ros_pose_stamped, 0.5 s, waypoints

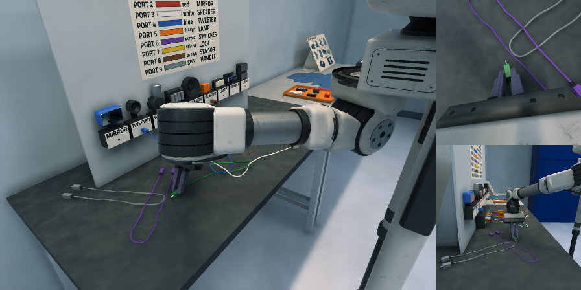R 658 155 18, -5 47 -88, 100 8 -1, 12. Base. Camera 159 556 497, 56 -68 -47, -78 -62 -4
pose: {position: {x: 0.6583, y: 0.1548, z: 0.0178}, orientation: {x: -0.657, y: -0.714, z: -0.163, w: 0.182}}
gripper: {position: 0.0119}
base: {forward: 0.0000, left: 0.0000, turn_left: 0.000}

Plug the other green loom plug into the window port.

pose: {position: {x: 0.6575, y: 0.1552, z: 0.0663}, orientation: {x: -0.657, y: -0.714, z: -0.163, w: 0.182}}
gripper: {position: 0.0000}
base: {forward: -0.0001, left: -0.0002, turn_left: 0.000}
